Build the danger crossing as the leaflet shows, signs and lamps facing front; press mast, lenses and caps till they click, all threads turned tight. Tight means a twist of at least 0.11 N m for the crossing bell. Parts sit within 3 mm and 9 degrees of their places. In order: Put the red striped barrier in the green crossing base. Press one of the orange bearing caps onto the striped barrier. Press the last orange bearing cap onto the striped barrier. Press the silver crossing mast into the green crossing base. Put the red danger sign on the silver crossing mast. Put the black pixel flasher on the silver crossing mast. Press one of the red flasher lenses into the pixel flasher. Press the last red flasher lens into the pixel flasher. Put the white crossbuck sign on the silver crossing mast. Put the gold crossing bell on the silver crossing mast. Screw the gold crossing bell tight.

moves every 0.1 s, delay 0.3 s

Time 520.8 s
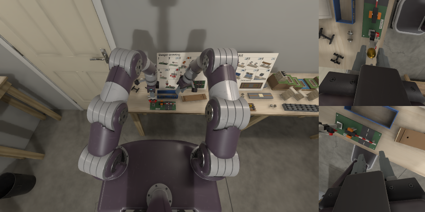C561 R530676371476597500583521552033e544571322 L483679368501600500517500401026e470572321 E500560

L499499499500445501500
L499499499500444500500
L500499499500445500500
L500499499500446500500
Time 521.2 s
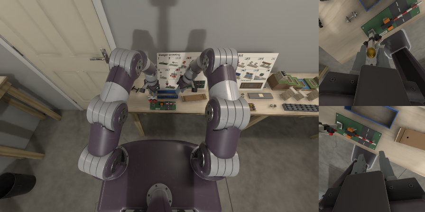C561 R530676371476597500583521552033e544571322 L483679368500600501584500445026e470572321 E500560

L499499499501445500500
L499498499501444500500
L499498499500445500500
L499499499500446500500
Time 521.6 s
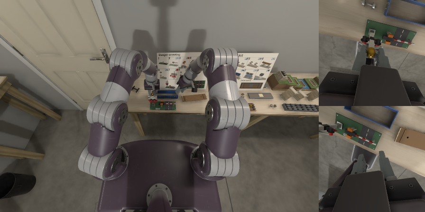C561 R530676371476597500583521552033e544571322 L483679368500600501597500524026e470572321 E500560

L499499499500445500500
L500499498500445500500
L500499498500445501500
L500499499501445501500
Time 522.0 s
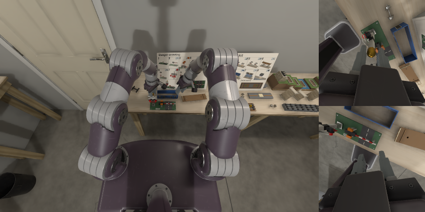C561 R530676371476597500583521552033e544571322 L483679368499600500548500588026e470572321 E500560

L500499499501445500500
L499499499501445500500
L499498499500445500500
L500498499500448500500
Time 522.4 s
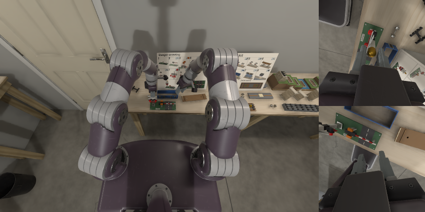C561 R530676371476597500583521552033e544571322 L483679368499600500468500595026e471572321 E500560

L500499499500468500500
L499500499500488500500
hold
L500499498500500500495
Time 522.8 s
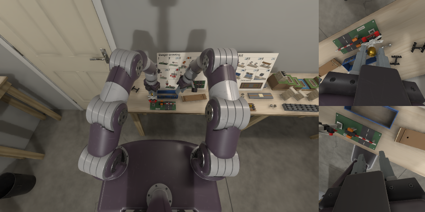C561 R530676371476597500583521552033e544571322 L483679368500600499415500553026e470572321 E500560

hold
hold
hold
L499499499500504500479
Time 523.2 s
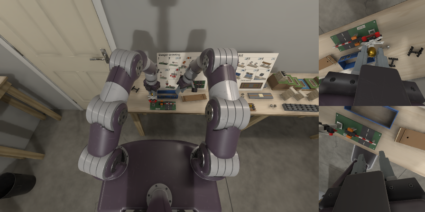C561 R530676371476597500583521552033e544571322 L483679368500600499414500551021e470572321 E500560

L499499499500523500500
L500499499500544500500
L500499499500554500500
L500499499500554500500
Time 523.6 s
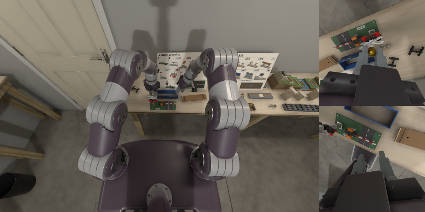C561 R530676371476597500583521552033e545571322 L483679368500600499422501562019e470572321 E500560

L500499499500555499500
L500499499500555499500
L500499499500555499500
L500499499500555500500
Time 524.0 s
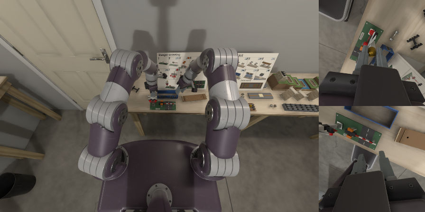C561 R530676371476597500583521552033e545571322 L483679368499600500492500600019e471572320 E500560

L500499499500554500500
L500499499500555499500
L500499499500555499500
L500499499500555500500
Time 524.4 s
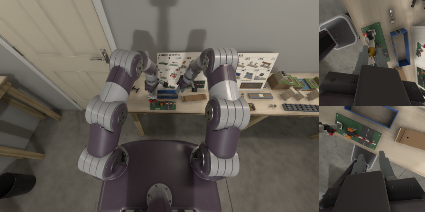C561 R530676371476597500583521552033e545571322 L483679368499600501567500574019e471572320 E500560

L500499499500555500500
L500499499500555499500
L500499499499555499500
Re500501500 L500499499500554500500e500500504
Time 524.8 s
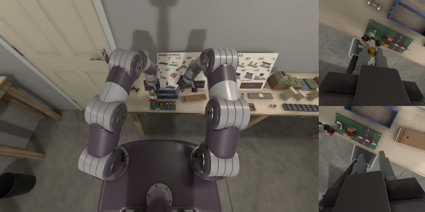C561 R530676371476597500583521552033e545571322 L483679368500600501600500501019e470572320 E500560

L501499499500555500500
L501499499500555499500
L500499499500555499500
L500499499500555499500
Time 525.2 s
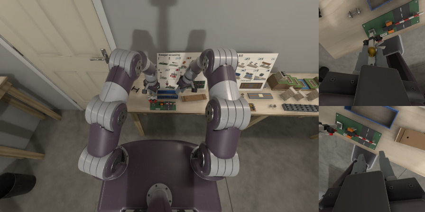C561 R530677371476597500583521552033e545572322 L483680368500600501569500428019e470572321 E500560

L501499499500555500500
L501499499500555500500
L500499499500555500500
L500499499499555499500
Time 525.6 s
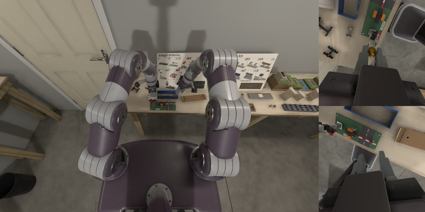C561 R530677371476597500583521552033e545572322 L483680368501600500493500400019e470573321 E500560

L500499499499555500500
L500499499500555500500
L500499498500555499500
L500499499500552499500
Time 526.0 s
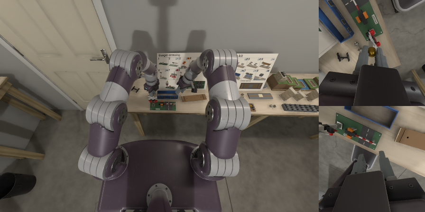C561 R530677371476597500583521552033e545572322 L483680368501600499423500437019e470573321 E500560

L500499499500533500500
hold
hold
hold
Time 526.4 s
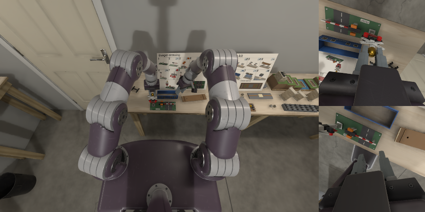C561 R530677371476597500583521552033e545572322 L483680368500600499400500500019e470573321 E500560

L500499499500500500510
L500499499500500500507
hold
hold
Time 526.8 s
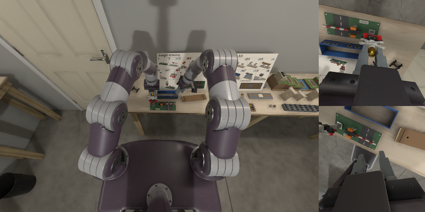C561 R530677371476597500583521552033e545572322 L483680368500600499400500502029e470573321 E500560

L499499498500488500500
L499499498500466500500
L500499499501450500500
L500500499501446500500
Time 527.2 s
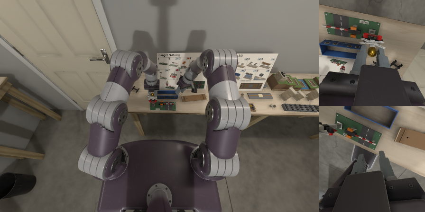C561 R530677371476597500583521552033e544572322 L483680368500600498400500495026e470573321 E500560

L500500499500445500500
L500499499500445500500
L499499499500445501500
L499499499500445501500
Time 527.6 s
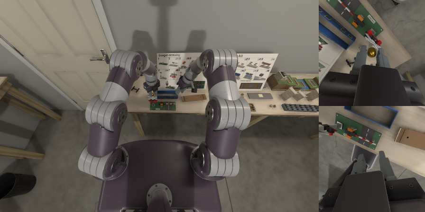C561 R530677371476597500583521552033e544572322 L483680368501600499432500427026e470573321 E500560

L500499499500445500500
L500499499500445500500
L499499499500445500500
L499499499500446501500
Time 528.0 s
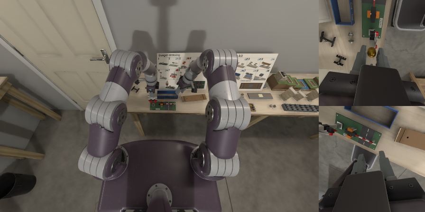C561 R530677371476597500583521552033e544572322 L483680368501600500508500400026e470573321 E500560

L500499499500445501500
L500499499501445500500
L500499499501445500500
L499499499500445500500
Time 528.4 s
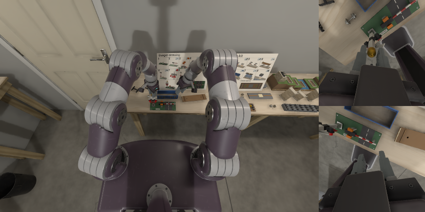C561 R530677371476597500583521552033e544572322 L483680368500600500578500438026e470573320 E500560

L499499499500446500500
L499499499500445500500
L500499499500446500500
L499499499500445500500
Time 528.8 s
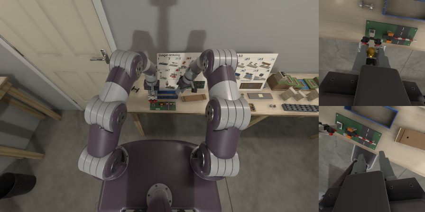C561 R530677371476597500583521552033e544572322 L483680368500600501599500516026e470573320 E500560

L499499499500445501500
L499499499501445501500
L500499499501445500500
L500499498501446500500
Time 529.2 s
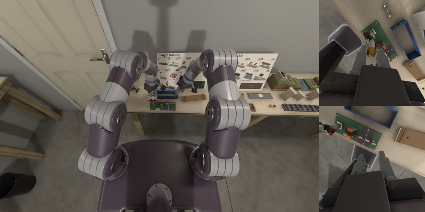C561 R530677371476597500583521552033e544572322 L483680368499600500556501583026e470573320 E500560

L500499499500446500500
L500499499500445500500
L499499499501445500500
L499499498501445501500
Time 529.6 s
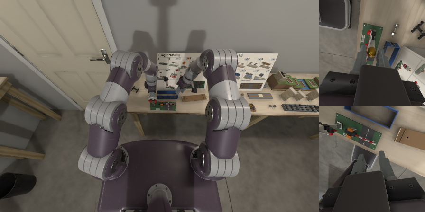C561 R530677371476597500583521552033e544572322 L483680368499600499478500597026e470574321 E500560

L500499498500457501500
L500499499500479500500
hold
hold
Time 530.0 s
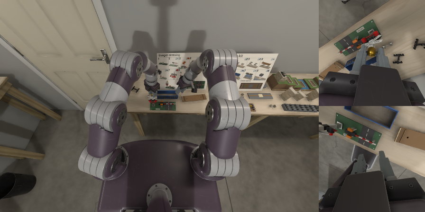C561 R530677371476597500583521552033e544572322 L483680368499600499417500556026e470574321 E500560

L500500499500501500495
hold
hold
hold
L499499498
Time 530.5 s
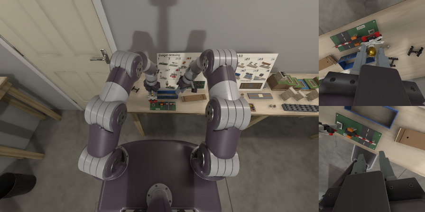C561 R530677371476597500583521552033e544572322 L483680368499600499414500552026e470574321 E500560

hold
L499499499500512500479
L499499499500534500500
L500499499500549500500
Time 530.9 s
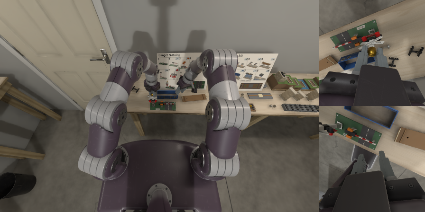C561 R530677371476597500583521552033e544572322 L483680368499600499415500552021e470574321 E500560

L500499499500554500500
L500499499500555499500
L499499499500555499500
L499499499500555499500
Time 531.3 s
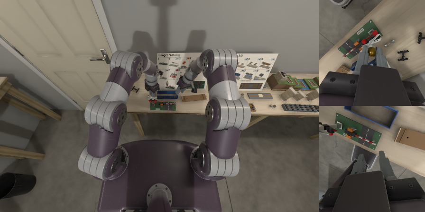C561 R530677371476597500583521552033e544572322 L483680368499600499452500588019e471574320 E500560

L500499499500555500500
L500499500500555500500
L500499500500555500500
L500499500500555500500
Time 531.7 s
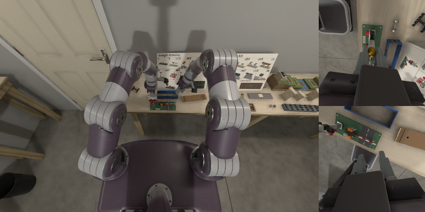C561 R530677371476597500583521552033e544572322 L483680368499600501532500595019e470573320 E500560

L500499500500555500500
L500499500499555500500
L500499500499555500500
L500499500500555499500
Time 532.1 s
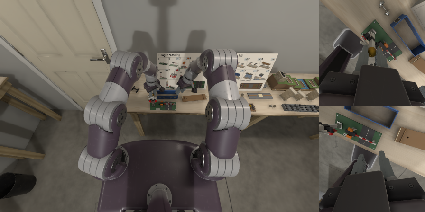C561 R530677371476597500583521552033e545572322 L483680368499600501592500540019e470573320 E500560

L500499500500555499500
L501499500500555499500
L501499499500555499500
L501499499500555499500
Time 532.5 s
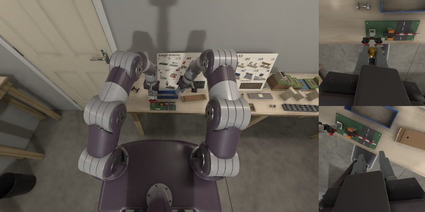C561 R530677371476597500583521552033e545572322 L483680368500600501592500460019e470574320 E500560

L501499499500555499500
L501499499500554499500
L501499499500554499500
L501499499500555499500
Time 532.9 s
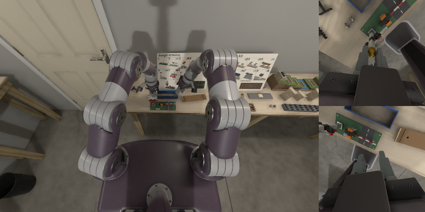C561 R530677371476597500583521552033e545572322 L483680368501600500533500406019e470574320 E500560

L500499499500556500500
L500499499500555500500
L500499499500554499500
L500499499500555499500
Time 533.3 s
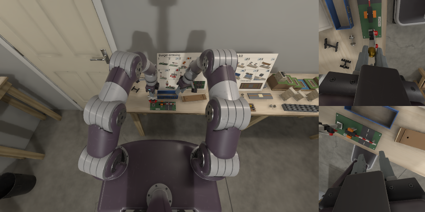C561 R530677371476597500583521552033e545572322 L483680368501600499454500411019e470574320 E500560

L500499499500555499500
L500499499500543500500
L500499499500520500500
hold
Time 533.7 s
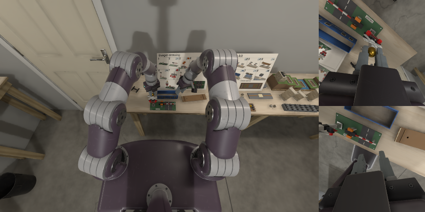C561 R530677371476597500583521552033e545572322 L483680368500600499403500474019e470574320 E500560

hold
L500499499500500500510
L500499499500500499507
hold
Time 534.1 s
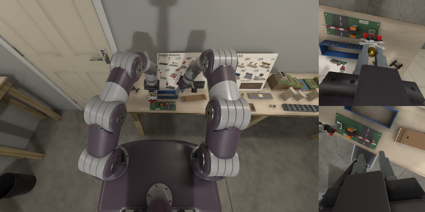C561 R530677371476597500583521552033e545572322 L483680368500600499400500502019e470574321 E500560

L500499498500500500500
L500499498500496500500
L500499499500477500500
L499499499500457500500
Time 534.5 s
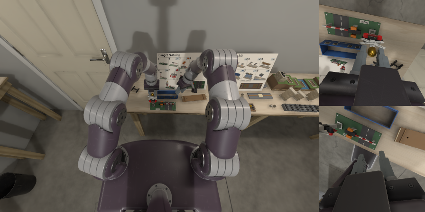C561 R530677371476597500583521552033e544572322 L483680368500600499400500502026e470574320 E500560

L499499499500447501500
L499499499500446501500
L500499499501445500500
L500499499501445500500
